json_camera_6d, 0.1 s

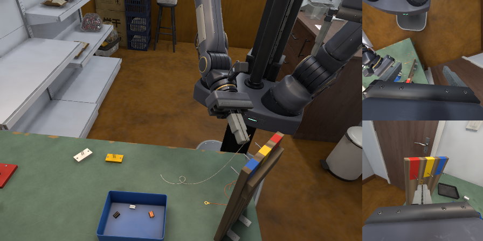R 145 42 559, 24 88 -42, -87 0 -49, 2. L 348 -134 497, -8 75 65, 88 36 -31, 110. Base. Camera 634, 8 -75 -65
{"right": {"position": [0.145, 0.042, 0.559], "rotation": [0.426, -0.484, -0.765, -0.873, 0.002, -0.487], "gripper": 0.002}, "left": {"position": [0.348, -0.134, 0.497], "rotation": [0.469, -0.549, 0.692, 0.879, 0.362, -0.309], "gripper": 0.110}, "base": [0.000, 0.000, 0.000]}

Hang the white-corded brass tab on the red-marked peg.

{"right": {"position": [0.154, 0.052, 0.559], "rotation": [0.426, -0.484, -0.765, -0.873, 0.001, -0.487], "gripper": 0.000}, "left": {"position": [0.348, -0.134, 0.497], "rotation": [0.469, -0.548, 0.692, 0.879, 0.362, -0.309], "gripper": 0.110}, "base": [0.000, 0.000, 0.001]}
